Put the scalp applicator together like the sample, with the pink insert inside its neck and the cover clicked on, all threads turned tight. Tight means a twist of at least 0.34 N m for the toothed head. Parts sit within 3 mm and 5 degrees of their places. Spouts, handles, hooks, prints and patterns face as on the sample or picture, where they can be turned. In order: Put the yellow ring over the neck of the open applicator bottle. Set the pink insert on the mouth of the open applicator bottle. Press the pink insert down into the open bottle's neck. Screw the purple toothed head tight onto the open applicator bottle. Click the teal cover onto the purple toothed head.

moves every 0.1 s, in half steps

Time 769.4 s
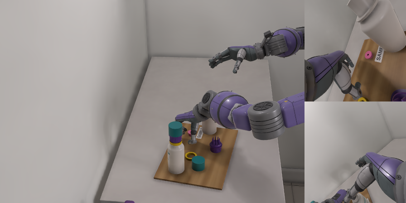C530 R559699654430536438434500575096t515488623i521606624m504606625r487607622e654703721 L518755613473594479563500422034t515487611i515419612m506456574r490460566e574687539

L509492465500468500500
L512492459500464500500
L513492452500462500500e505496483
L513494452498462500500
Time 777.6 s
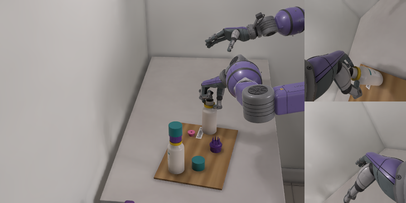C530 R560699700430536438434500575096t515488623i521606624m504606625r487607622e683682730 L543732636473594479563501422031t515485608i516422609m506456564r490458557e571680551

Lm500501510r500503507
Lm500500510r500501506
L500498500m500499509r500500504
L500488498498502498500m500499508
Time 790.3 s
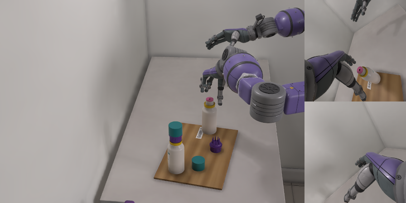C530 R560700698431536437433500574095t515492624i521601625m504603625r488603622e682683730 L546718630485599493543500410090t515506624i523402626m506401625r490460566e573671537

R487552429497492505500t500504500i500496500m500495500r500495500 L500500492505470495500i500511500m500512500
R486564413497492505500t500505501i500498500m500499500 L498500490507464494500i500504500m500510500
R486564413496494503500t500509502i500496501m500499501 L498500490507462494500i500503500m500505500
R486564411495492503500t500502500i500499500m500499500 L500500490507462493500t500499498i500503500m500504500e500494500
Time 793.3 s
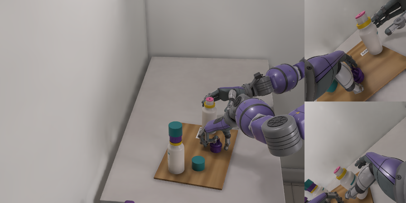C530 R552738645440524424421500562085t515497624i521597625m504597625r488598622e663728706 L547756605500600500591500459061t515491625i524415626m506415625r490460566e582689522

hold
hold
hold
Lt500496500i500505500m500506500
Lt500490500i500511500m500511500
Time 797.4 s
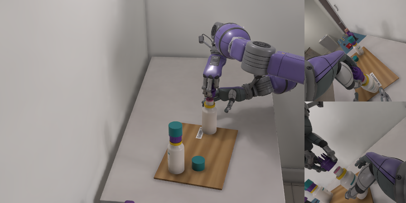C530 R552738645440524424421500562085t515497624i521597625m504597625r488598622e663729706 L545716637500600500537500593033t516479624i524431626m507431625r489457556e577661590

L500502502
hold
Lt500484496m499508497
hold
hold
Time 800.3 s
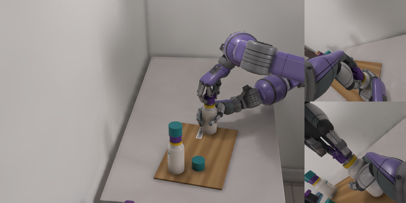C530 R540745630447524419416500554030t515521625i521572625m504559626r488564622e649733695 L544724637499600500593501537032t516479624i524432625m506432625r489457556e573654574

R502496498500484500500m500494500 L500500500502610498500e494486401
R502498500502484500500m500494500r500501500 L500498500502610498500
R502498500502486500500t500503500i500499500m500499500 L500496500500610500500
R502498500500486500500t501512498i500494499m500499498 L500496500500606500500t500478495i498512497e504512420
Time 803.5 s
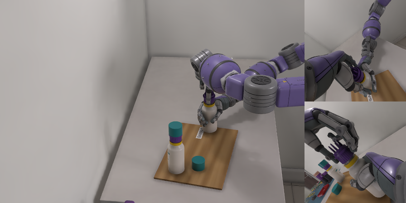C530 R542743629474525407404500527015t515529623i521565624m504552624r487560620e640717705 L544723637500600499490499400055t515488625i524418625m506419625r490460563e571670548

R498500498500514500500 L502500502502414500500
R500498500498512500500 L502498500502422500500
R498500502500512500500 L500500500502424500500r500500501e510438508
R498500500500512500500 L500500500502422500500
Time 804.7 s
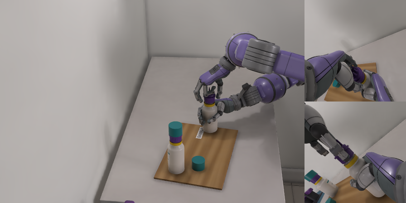C530 R540743630447524419416500555015t515529623i521565624m505552624r488560620e649732695 L544722637500600501595500530054t515488625i524419625m506419625r490460566e574651572

R498500500500516500500 L502502502498396498500e514526589
R498500500500512500500 L502502502498402498500
L504502501500416500500
L504500501500442500500
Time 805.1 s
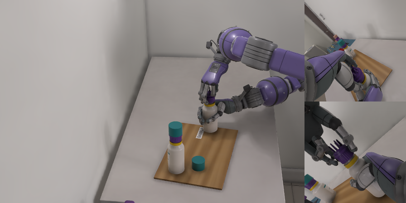C530 R539743630441524423421500561015t515529623i521565624m505552624r488560620e650736692 L544723637500600500554500584054t515488625i524419625m506419625r490460566e577657588

L502502500
hold
L500500498500500500500
hold
Lt500499500i500501500m500501500
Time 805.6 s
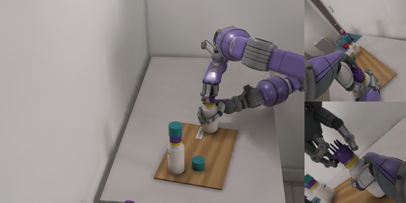C530 R539743630441524423421500561015t515529623i521565624m505552624r488560620e650736692 L545723637500600500544500590054t515488625i524419625m506419625r490460566e577658590

L498500502500502500500t500493500i500507500m500506500
L497498505500506500500t500488500i500512500m500512500
R500500500500496500500 L497498505500514500500t499488500i500512500m500512500
R502500500500490500500t503516496i499495499m500497499r500497499 L498498502500522500500t500489500i500512500m500512500e500484488
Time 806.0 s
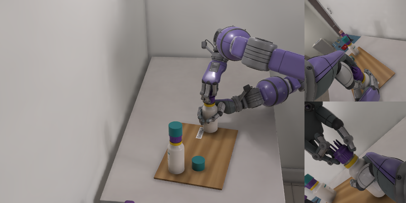C530 R539743630441524423421500561015t515529623i521565624m505552624r488560620e650736692 L544722637500600500547500588038t515480625i524427625m506427625r490460566e577658590

R502500500500486500500 L500498500500548500500t500499500i500502500m500500499
R502500500500486500500 L500500498500580500500t500489497i499504498m500503498r500500498
R502500498500488500500 L502500498500600500500t501479494i498507497m500506497r500500497e484470424
R502500498500488500500 L502500498500604500500t501476493i498510497m500510497
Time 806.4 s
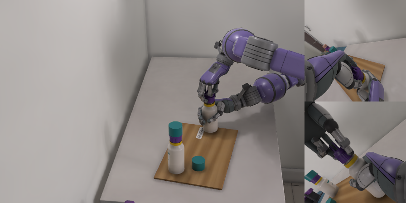C530 R540743630449524417415500553015t517529623i521565623m505552624r488559620e648732696 L544723637500600500585500552033t516478624i524429625m506429625r490460564e575653579

R502500500500486500500 L502498498500604500500i499511498r500500497e489482406
R502502502500486500500t500516496r500498499 L500500498500604500500t500478494i499513497m500512496r500500497
R502500502500486500500 L500498498502606500500e496498403
R502500500500486500500 L500498500502606500500r500500497
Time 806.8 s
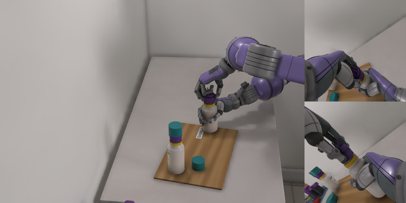C530 R541743629457524413410499544015t516529623i521565623m505552624r488558619e646728700 L544723637500600499598500480032t517477624i524430625m507429625r490460561e573651560

R502500500500486500500 L500498500502604500500e502510422
R500502500500488498500 L500500500500598500500r500499497
R500502502500490498500 L500498500502582500500e504504462
R500502502500494500500 L500498500502554500500
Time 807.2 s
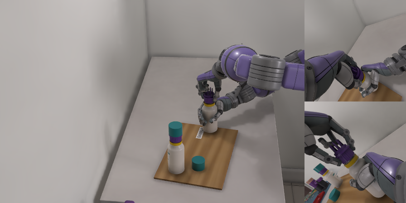C530 R542743629465524410407500537015t516529623i521565623m505552624r488559619e643723703 L544723637499600500563500422032t516477624i524430625m507429625r490459558e574652547

R500500502500496500500 L500496500502532500500t500479494r500499499
R498500502500496500500t499516496 L500496500500524498500
R498502500500496500500 L498498500500524498500
R500504502502496500500 L500500500500524498500r500499499
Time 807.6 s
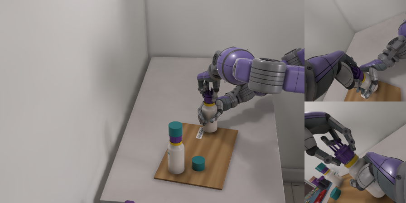C530 R542743629467524409406500534015t516529623i521565623m505552624r488559619e642722704 L544723637499600501545501411032t516477624i524430625m507429625r490458557e574655545

L500498498500524498500e498510498
R500500502500496500500 L500496500498524500500
L500498500498526500500e494528499
R500504500500494500500 L500500500498542498500e490560500
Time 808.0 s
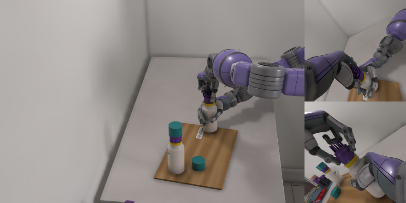C530 R542743629469524408405500532015t516529623i521565623m505552624r488559619e642720704 L544723637499600501528501404032t516477624i524430625m507429625r490457556e573659544

R500504500500492500500 L500500498498566498500e488582511
R500502500500488500500 L500500498498584500500
R500502502500488500500 L500498498498594500500
R503502504502486498500 L502500500498602500500
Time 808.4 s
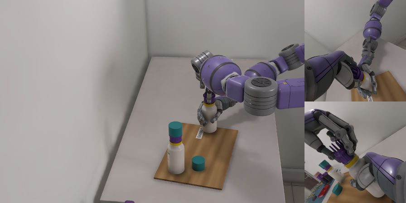C530 R542743628475524406403499525015t516529623i521565623m505552624r488559620e639717705 L544723637500600501475501403032t516477624i524430625m507429625r490457556e571673550

R503502504502486498500 L502500500498608502500
R501502504500486500500 L500500500496602503500
R502504502500486500500 L502500498496594503500e512486626
R502502502500490498500 L502498498496570503500
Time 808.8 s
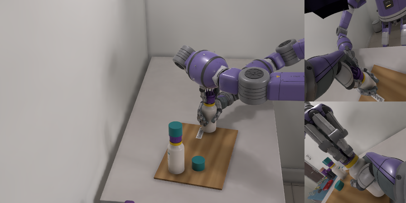C530 R543743629483524404401499517015t514529623i521565623m505553624r488560620e636713706 L545723637501600502421502439032t516477624i524430625m506430625r490457556e571675574

R502500500500494498500 L499496496496538503500
hold
hold
hold
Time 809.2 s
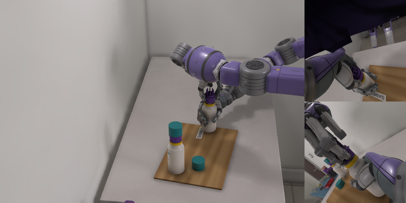C530 R543743628487524404401499513015t514529623i521565623m505553624r488560620e635711707 L545723637501600501408501460032t515478624i524431625m506430625r490457556e573674582

L500498500498496502500t500486497i499507499m500507498
L500500502498492502500t500498500i500501500m500501500
L498500500498480502500t500501500i500499500m500499500
L498500500498464502500t501501500i500498500m500498500
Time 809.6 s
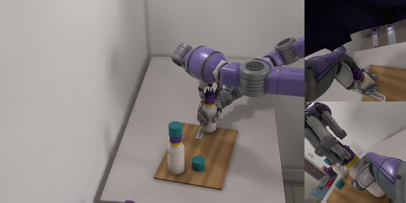C530 R543743629487524404401499513015t514529623i521565623m505553624r488560620e635711707 L545723637500600500411500454035t514480625i525430625m507429625r490457556e572675579

R500502498500506498500 L498500500500434502500t501501500i500498500m500498500e484496403
R498500498500512498500 L500498500500406500500t501501500i500497500m500498500
R498500498500516498500 L502498498502392500500t501506499i500492500m500493500r500501503
R498498498500516500500 L500496500502392500500t501509499i499489500m500492500r500501505e506474391
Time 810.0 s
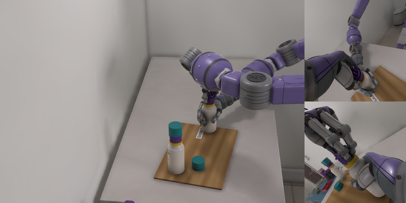C530 R543743629480524405402500520015t514529623i521565623m505553624r488559620e637714706 L544723637499600499453499412042t515482624i525426625m507425625r490458556e570674557

R498498500500514500500 L500498502502400500500t501506500i499493500r500501505
R498498500500514500500t502515497i500495500 L500498502502406500500r500501506e511440447
R498500500500514500500 L502500500502414500500r500501505
R500500500500512500500 L502498500502420500500t500499500r500501504e512428491
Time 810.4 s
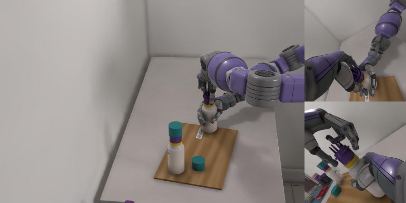C530 R542743629471524408405500530016t515528623i521566624m505552624r488559619e641719705 L544723637500600499519499402055t515489624i524419625m507419625r490459564e572663545

R498498500500510500500 L502500500502424500500e508452500
R498500500500512500500 L502500502502420500500e499496506
R498500500500514500500t502516496m500498500 L500502500500410500500e491524516
R498502500500514500500 L498500500500402500500
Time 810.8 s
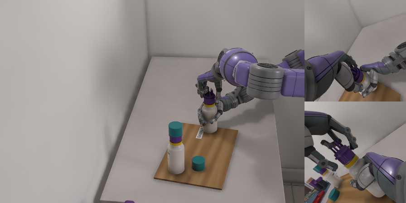C530 R541744629464524410407500537016t515528623i521567624m505552624r488559619e644724702 L545723637500600500563500422054t515488624i524419625m507419625r490460566e572659546

R498496500500514502500 L496496503500396500500e493494563
R500500500500516500500t501515496i500493498m500496498 L498500502500390500500
R498500502500516500500 L498500500500390500500e499494594
R498500500500516500500 L500502500500388500500
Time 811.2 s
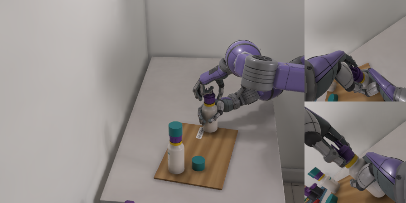C530 R541743630453524415412500548015t515529622i521565624m505553624r488559619e647730698 L544723637500600501600500496054t515488624i524419625m507419625r490460566e571659562

R496500501500516500500 L500500498498390500500e509500602
R496500501500516500500i500496500m500497499 L500500500498392498500e516502599
R498500500500516500500 L500500500498390498500
R500500500500514500500 L502502500498394498500e522522587
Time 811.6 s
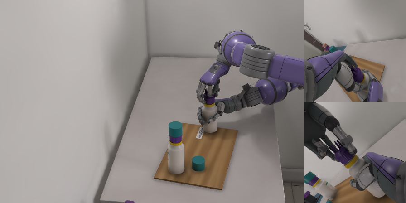C530 R540743630444524421419500558015t515529622i521566624m504552624r488559619e650735692 L544723637500600501572500569054t515488624i524419625m507419625r490460566e574660582

R498500502500508500500 L504502499498406498500
Ri499493499 L502498500500426500500e515536552
R500498500 L502500500500460500500
hold
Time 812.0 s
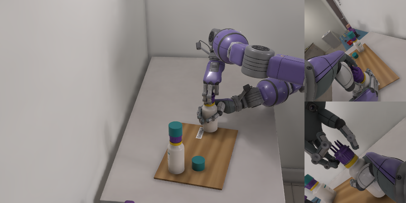C530 R539743630441524423421500561015t515529622i521566624m504552624r488559619e651736690 L544723637500600500528500596054t515488624i524419625m507419625r490460566e577666592

hold
hold
Rt501519495i500491498m500496499r500497499 L498498500500504500500t500495500i500504500m500504500
Rt502526491i500487496m500494497r501496498 L496498501500508500500t500490500i500510500m500510500
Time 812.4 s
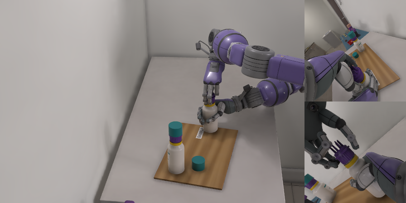C530 R539743630441524423421500561015t515529622i520566624m504552624r488559619e651736690 L545723637500600500529500596052t515487624i524419625m507420625r490460566e577666592

R500500500500494500500t502528490i500486496 L496498501500516500500t500488500i500512500m500511500e499482494
R502500498500488500500i500488497 L498500500500530500500t500489500i500512500m500511500
R502500500500486500500t502526491i500491498r500497499 L500498500500562500500t499497500i500512500m500511500e488466460
R502498500500486500500 L500498500500592500500t500494499i500503499m500502499
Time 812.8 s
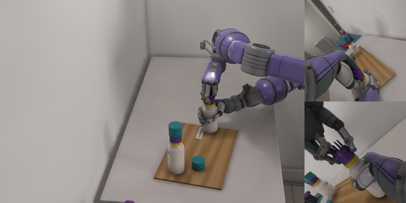C530 R540743630446524419417500556012t515530622i521563623m504551623r488558618e650734694 L544723637500600500551500586035t516480625i524431626m507430626r490460566e576662588

R502498498500484500500 L502500498500608500500t501478494i499507497m499507496r500500498
R501500496500484500500 L502502500502610500500t503464487i498512495m499511494r500500497
R502500500502486500500 L500500500502610500500t503464487i498516495m499515494
R502500500502486500500 L502498498500610500500t502465487i497519495m500518494r500500497e491490400
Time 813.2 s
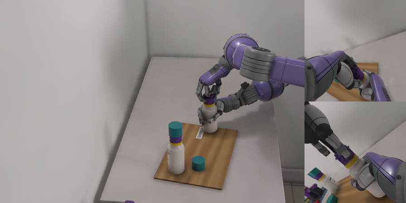C530 R540743629455524414411500546012t515530622i521563623m504551623r488558619e647729698 L544723637500600500597500523031t516476624i524430625m506430625r490460563e572657569

R504500499500486500500 L502498498500610500500m500518493r500500497
R502500500500486500500 L502500500502610500500e501506406
R502502500500486500500 L500500500502606500500r500500497
R500500502500486500500 L500500498502604500500
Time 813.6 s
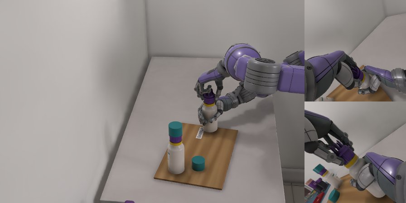C530 R541743629464524410407500537012t516530622i521563623m504551623r488558618e644724702 L544723637499600500585500447031t516476624i524430625m506430625r490460560e572658550

R500502502500486500500 L500502498500594498500r500499497
R500500502500488500500 L500498500500584498500
R501502504502490500500 L500498500500578498500
R499502504502492500500 L498500500502558498500t501466487r500499499e498518498
